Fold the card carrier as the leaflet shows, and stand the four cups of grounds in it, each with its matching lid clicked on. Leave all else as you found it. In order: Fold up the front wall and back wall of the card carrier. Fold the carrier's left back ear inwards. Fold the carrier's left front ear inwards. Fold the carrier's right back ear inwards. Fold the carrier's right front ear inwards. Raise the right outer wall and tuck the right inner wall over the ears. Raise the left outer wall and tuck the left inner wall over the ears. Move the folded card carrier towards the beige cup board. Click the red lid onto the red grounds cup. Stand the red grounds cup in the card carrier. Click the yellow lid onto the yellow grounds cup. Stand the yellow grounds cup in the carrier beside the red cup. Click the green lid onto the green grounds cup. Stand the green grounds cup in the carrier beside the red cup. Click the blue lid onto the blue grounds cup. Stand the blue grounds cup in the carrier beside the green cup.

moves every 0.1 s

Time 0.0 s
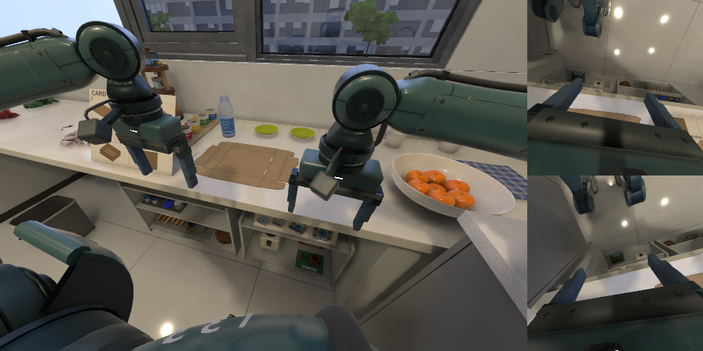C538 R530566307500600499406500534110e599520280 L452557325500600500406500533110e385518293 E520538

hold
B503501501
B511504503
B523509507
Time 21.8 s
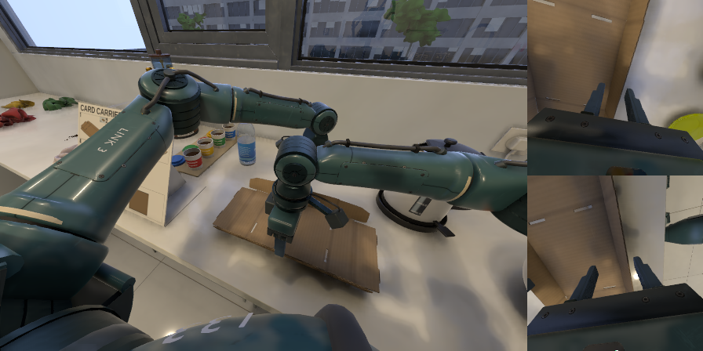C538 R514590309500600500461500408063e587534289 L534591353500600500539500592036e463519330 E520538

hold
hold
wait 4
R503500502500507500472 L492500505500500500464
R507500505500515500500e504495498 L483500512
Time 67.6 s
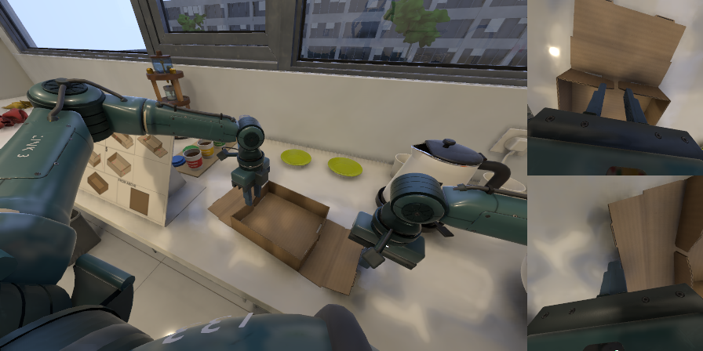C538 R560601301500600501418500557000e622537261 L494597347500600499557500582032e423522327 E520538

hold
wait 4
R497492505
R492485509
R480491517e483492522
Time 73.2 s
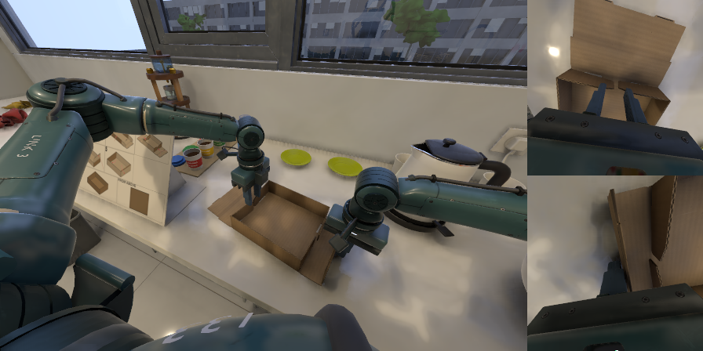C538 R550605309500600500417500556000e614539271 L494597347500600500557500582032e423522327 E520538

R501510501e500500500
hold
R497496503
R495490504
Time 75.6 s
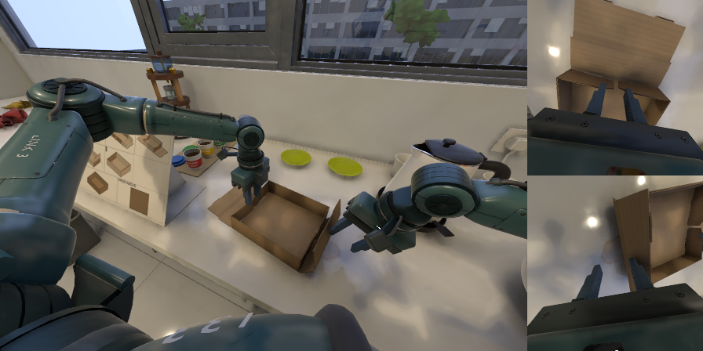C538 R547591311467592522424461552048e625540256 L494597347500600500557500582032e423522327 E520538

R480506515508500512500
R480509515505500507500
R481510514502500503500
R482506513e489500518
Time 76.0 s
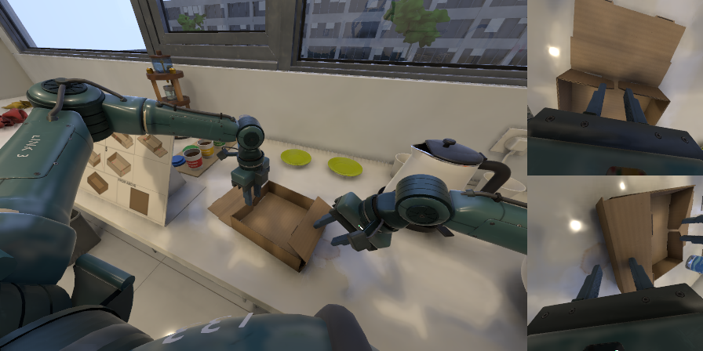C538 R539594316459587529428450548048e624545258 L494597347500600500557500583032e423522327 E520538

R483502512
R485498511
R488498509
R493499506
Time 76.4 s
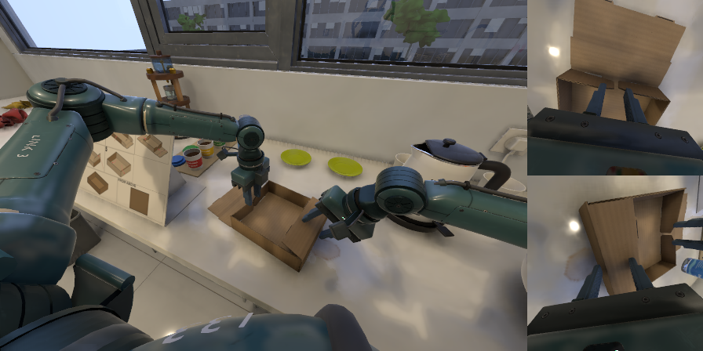C538 R533593321459587528428450548048e619544265 L494597347500600500557500582032e423522327 E520538

hold
R500501502
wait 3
R500502502
hold
hold
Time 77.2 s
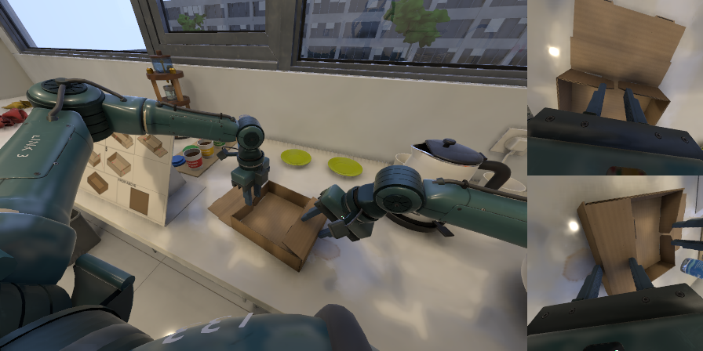C538 R532593321459586529428450548048e619544266 L494597347500600500557500582032e423522327 E520538

hold
R501503501496500496500
R501503501493500491500
R500504502492500488500
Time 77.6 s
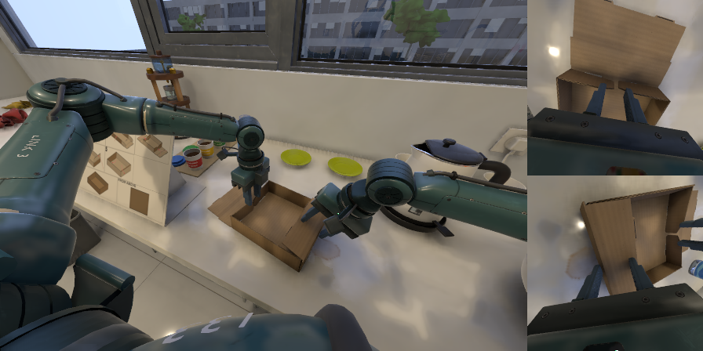C538 R533593321464590524425457550048e616542269 L494597347500600500557500582032e423522327 E520538

R500505501491500487500
R500507501491500487500
R500509501491501487500
R501513501491501487500
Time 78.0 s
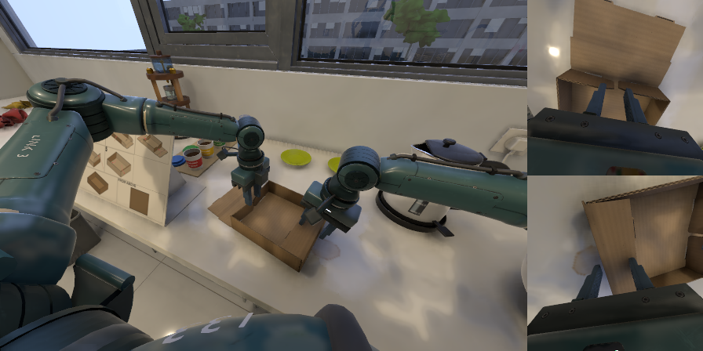C538 R533595321483598512419479555048e607538278 L494597347500600500557500582032e423522327 E520538

R502517500491500487500
R503518499492500490500
R504519499494500492500
R503513499
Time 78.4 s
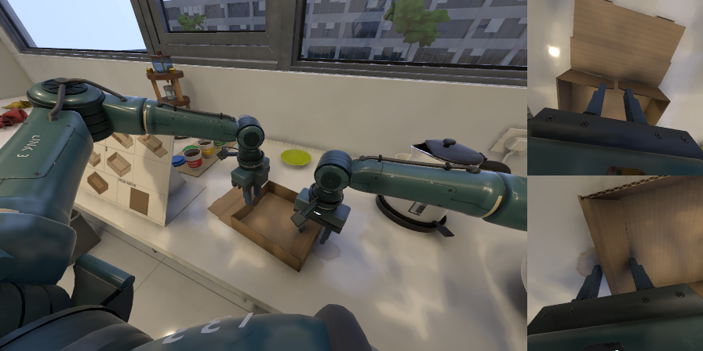C538 R534602320500600501417499556048e600538283 L494597347500600500557500582032e423522327 E520538

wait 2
R500503501
R500503501499500500460
R502504500499500500460
R504505498499500500460
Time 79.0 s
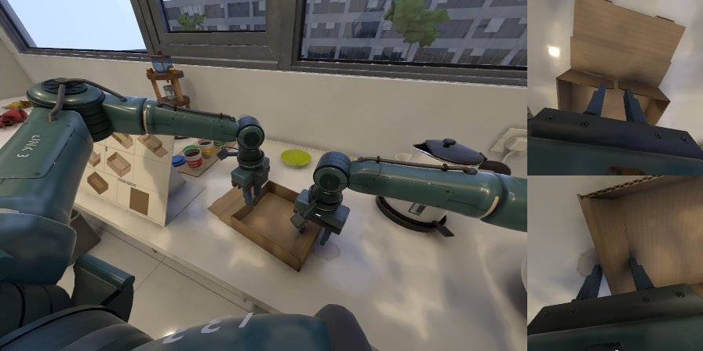C538 R534603320500600500418499557048e599538283 L494597347500600500557500582032e423522327 E520538

R505505498
R504504498500499500460
R504502499500499499463
R505502498
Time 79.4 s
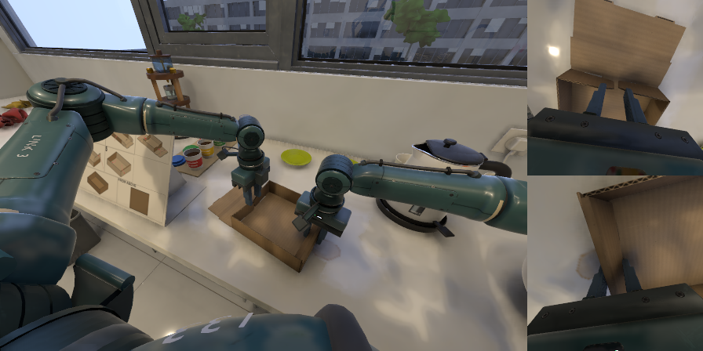C538 R535604319499600502417498556024e600539283 L494597347501600500557500582032e423522327 E520538

hold
hold
R505503499498500498500
Re499496501
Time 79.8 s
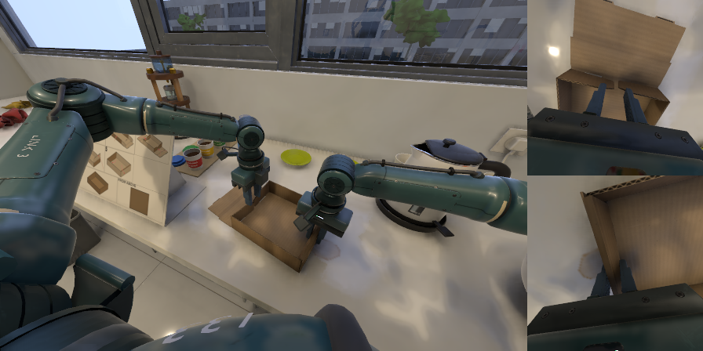C538 R535603319498600501418498557016e601539282 L494597347501600500557500582032e423522327 E520538

hold
hold
hold
hold
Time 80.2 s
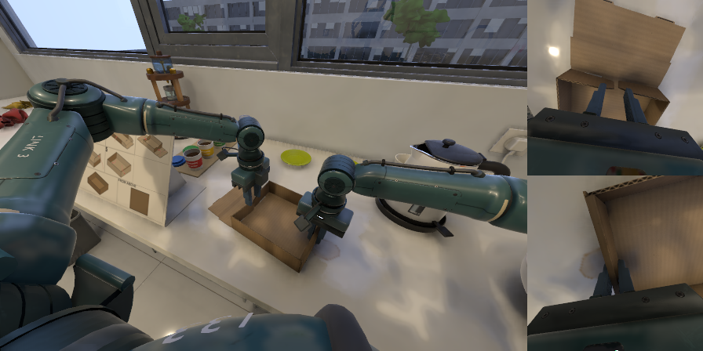C538 R536604319499600501418498557012e601538282 L494597348501600500557500582032e423522327 E520538

R502502501
R501501501
hold
hold
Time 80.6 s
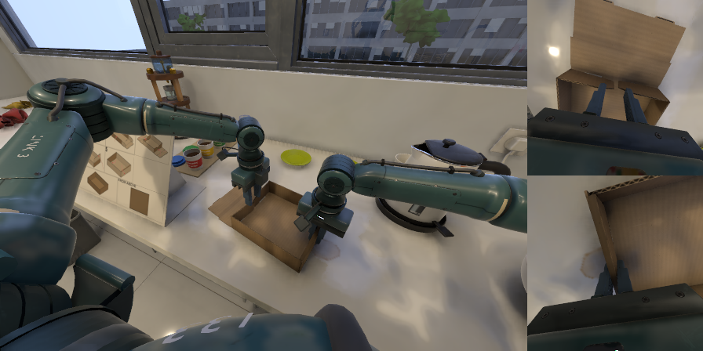C538 R536603318499600500418499557009e601538282 L494597347500600500557500582032e423522327 E520538

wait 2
R501504502
R501506502
R501509502
R501512502
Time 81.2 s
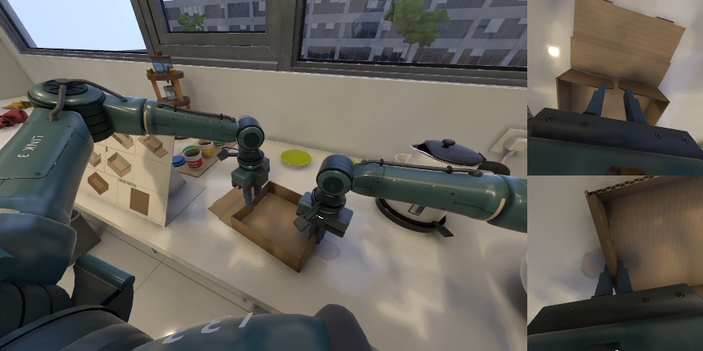C538 R536604319500600500418500557009e601538283 L494597348501600500557500582032e423522328 E520538

R501514502
R501516502
hold
R500514501
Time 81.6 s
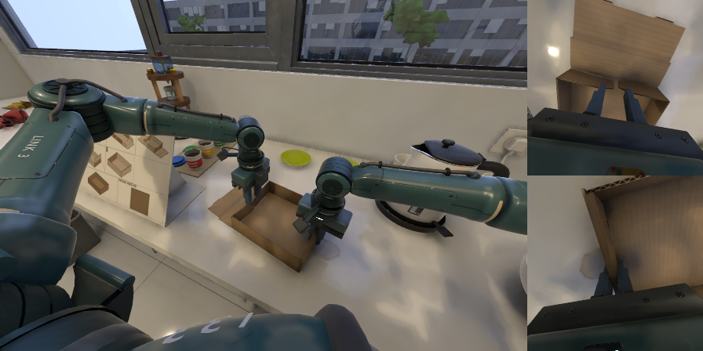C538 R536605319501600501418500557009e600539283 L494597348501600500557500582032e423522328 E520538

R500513501
hold
R500511501499499501510 L497513502
R500505501499499501506 L497504502
R500499501 L497492501
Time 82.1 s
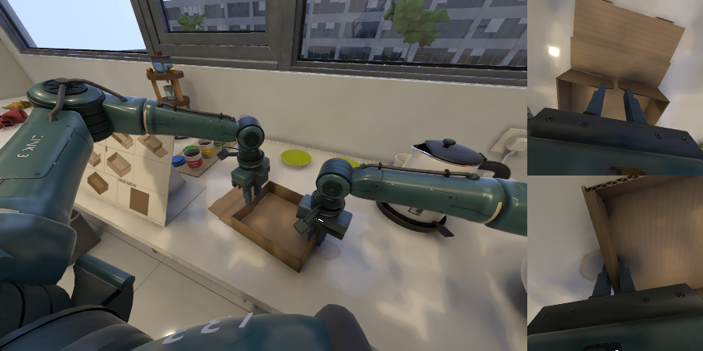C538 R536606318500600500417500556016e600539282 L493597347500600499557500583032e423522327 E520538

L496479500501497500500e495488495
R500498500 L497472499501492500500e495485494
L496481498500484500500e494490495
L495494498500478500500e495495497
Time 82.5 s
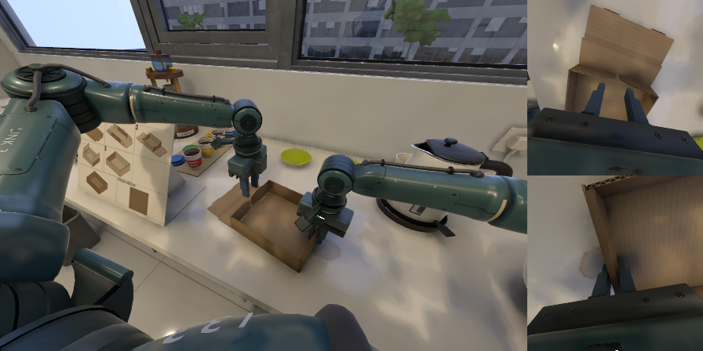C538 R536604318500600500417500556015e601538282 L492587347500600500545500589035e421517325 E520538

L496500499500484500500
hold
hold
hold
hold
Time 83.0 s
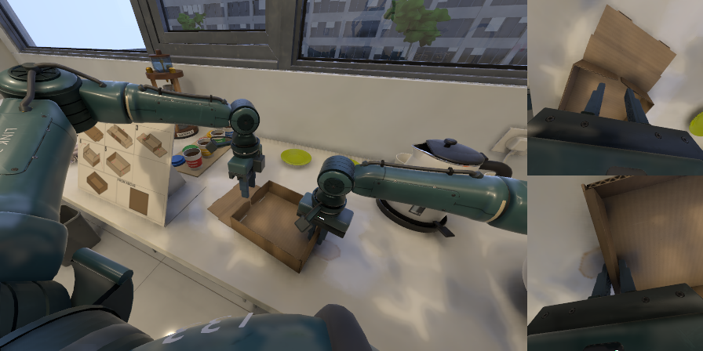C538 R536604318500600500417500556015e601538282 L491587346500600500532500595035e420517324 E520538

R500501499
R499500498
hold
hold
hold
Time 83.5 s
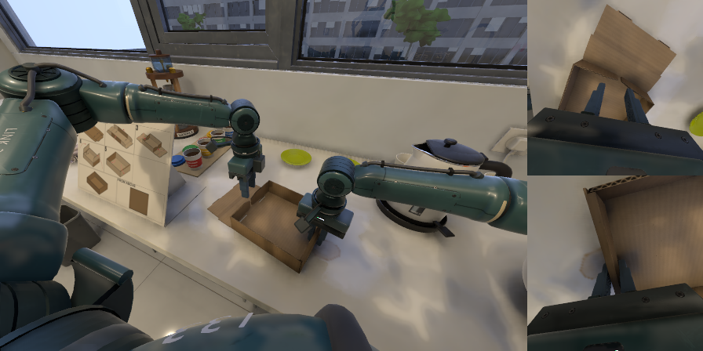C538 R536604318500600500417500556015e601538282 L491587346500600500532500595035e420517324 E520538

R500501500500500500485 L497501499500488500464
L494501498500476500500
L493500497500472500500
R501499500 L493500497500472500500e494496496
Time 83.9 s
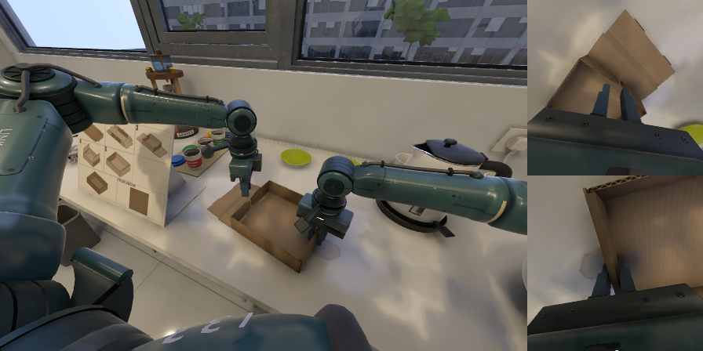C538 R536604318500600500417500556015e601539282 L489587346500600500504500600015e418517323 E520538

R502492499 L492500497500473500500e492496495
R504486499500499500500 L493500497500473500500e493498496
R513488497500495499500 L493501497500472500500e493498496
R522493496500491500500 L493501497500472500500e494498496
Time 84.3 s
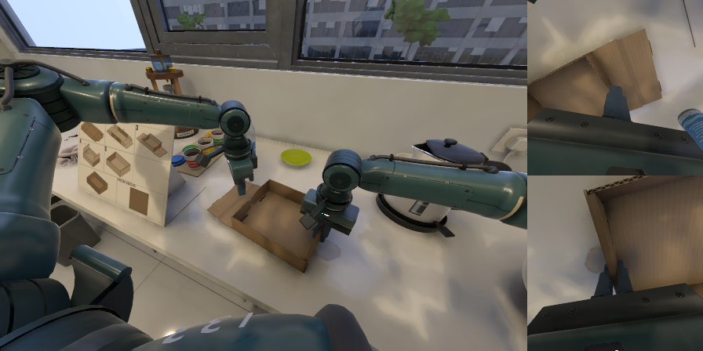C538 R539600317500600500415500553009e603536280 L486587344500600500462500592000e415515321 E520538

R527496495500489500500 L494500497500473500500e493498496
R528498494500489500500 L493500497500473500500e493499496
R526500494500490500500 L493500498500472500500e493499496
R522500495500492500500 L493501498500472500500e494499496
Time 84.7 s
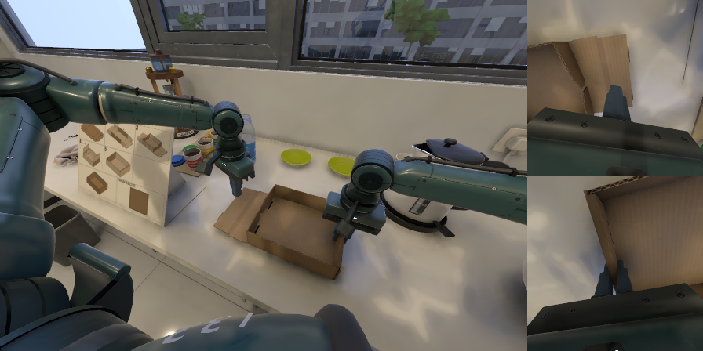C538 R551599315500600500408500538009e612535272 L482587343500600500427500568000e412515320 E520538

R513500498500495500500 L492503498500472500500e493500496
L489506499500474500500e490501495
L485511502500482500500
R499500500 L484515504500491500500
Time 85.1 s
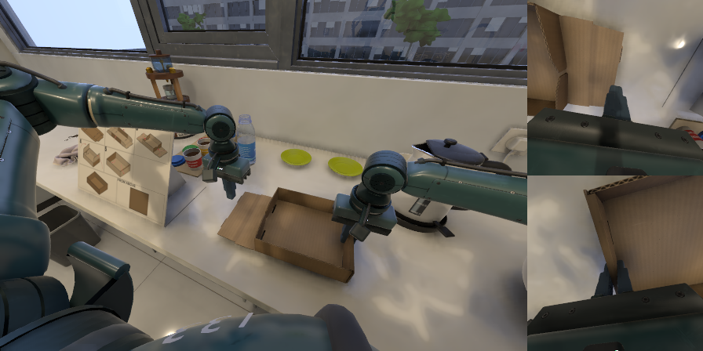C538 R554599314500600500406500534009e614535270 L478590343500600500407500538000e409516318 E520538

L490512503
L497504501
hold
hold
hold
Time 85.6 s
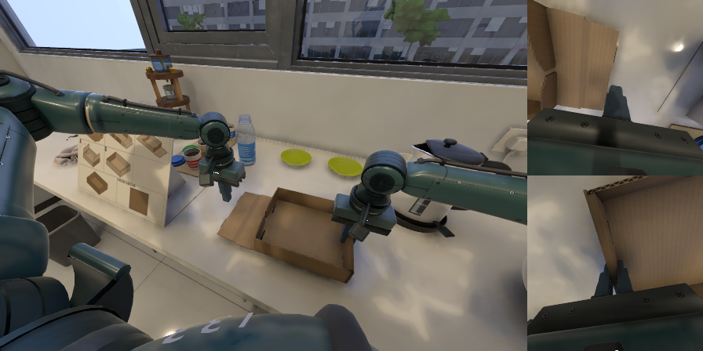C538 R554599314500600500406500534009e614535270 L475593344500600500406500535000e407518317 E520538

L500508500
L500516500
L499522499500499500500
L499525499e499517504
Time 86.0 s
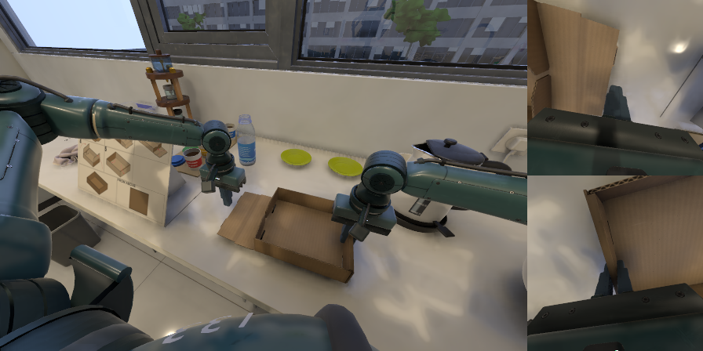C538 R554599314500600500406500534009e614535270 L475599343500600500406499535000e408520318 E520538

L500522499
L501516500
L503508499
L504503498
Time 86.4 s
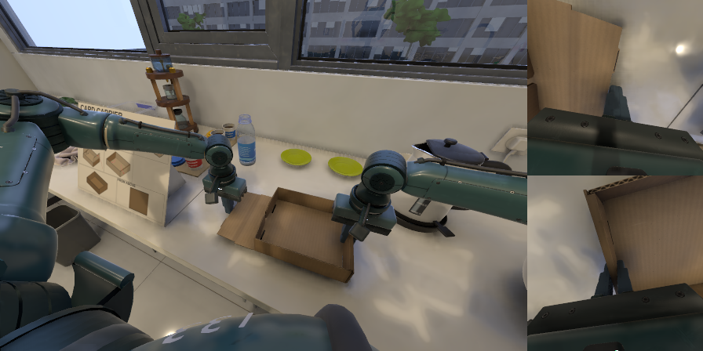C538 R554599314500600500406500534009e614535270 L475606343500600500406500534000e408524320 E520538

R500504500 L504501499
R500509500
R499512500 L502499499
R499513500 L502498499
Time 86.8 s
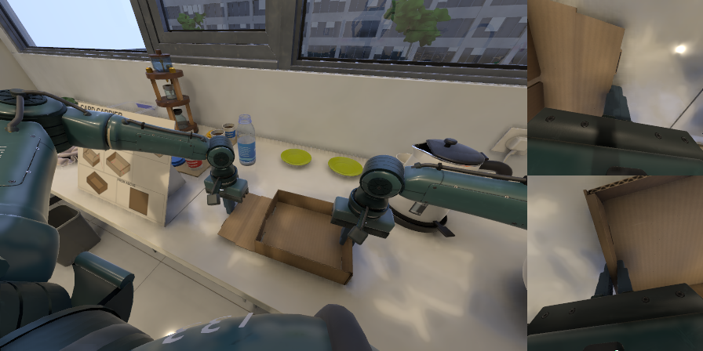C538 R554601314500600500406500534009e614537270 L476607343500600500406499534000e409524320 E520538

R499511501 L503495499
R500511501 L503491499
R500512501 L504489498
R500513500 L505487498
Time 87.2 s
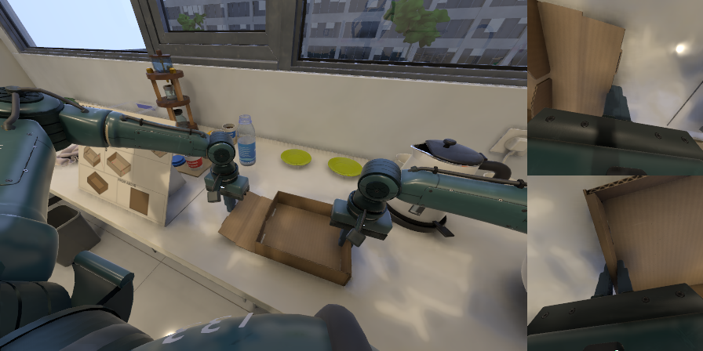C538 R554603314500600500406500534009e614538271 L477604343500600501406499534000e409523320 E520538

L507486497
L508484497
L509483497
L510485496
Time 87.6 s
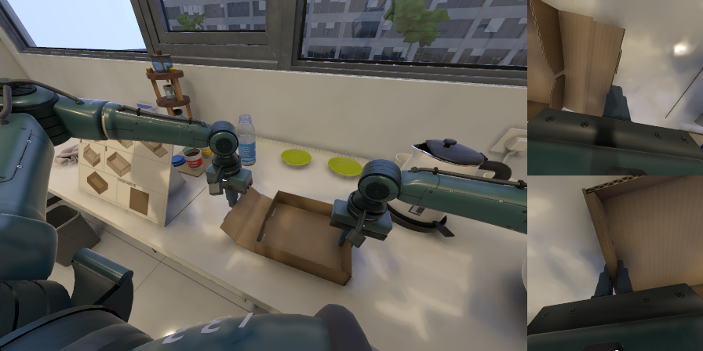C538 R554603314500600501406500534009e614538271 L480596342500600501406499534000e410521320 E520538

L511486496
L510488496
L507493497
hold
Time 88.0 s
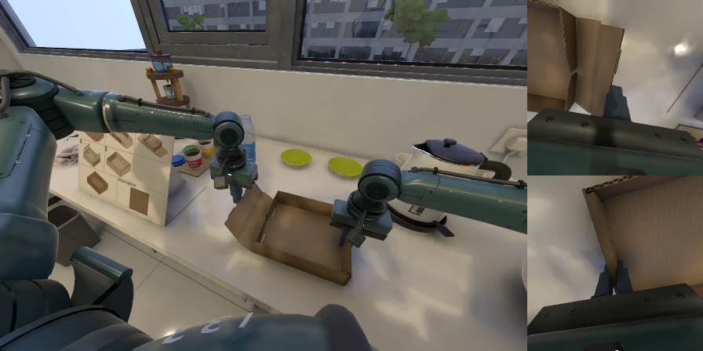C538 R554603314500600501406500534009e614538271 L483591340500600501406500534000e413518321 E520538

L501500500
hold
hold
L505496499e503493500
L509493497
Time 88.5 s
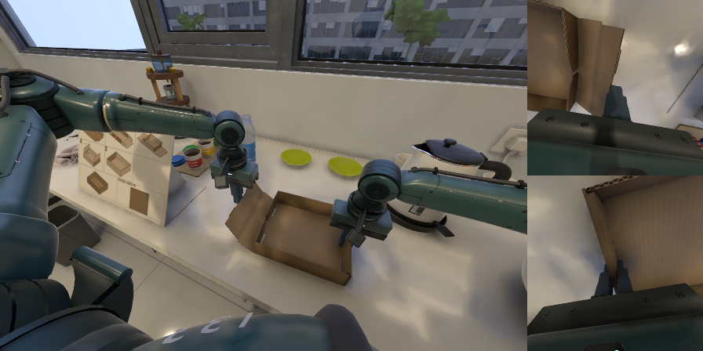C538 R554603314500600500406500534009e614538271 L484590340500600501406500534000e413517321 E520538

L512491496
L514492496
L515493495
L514495496
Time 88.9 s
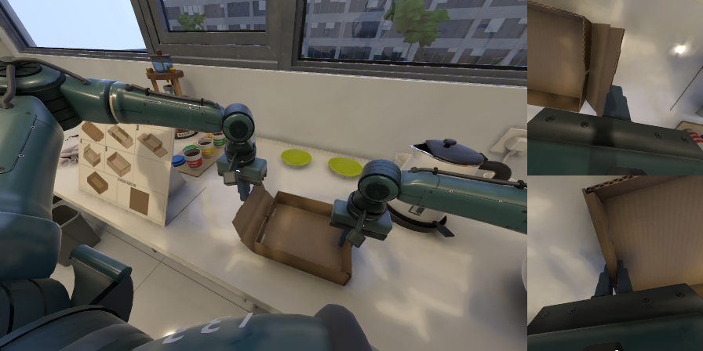C538 R554604315500600501406500534009e614538271 L490586338500600501406500534000e418515323 E520538

L509498497
hold
hold
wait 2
L504500500499500500540
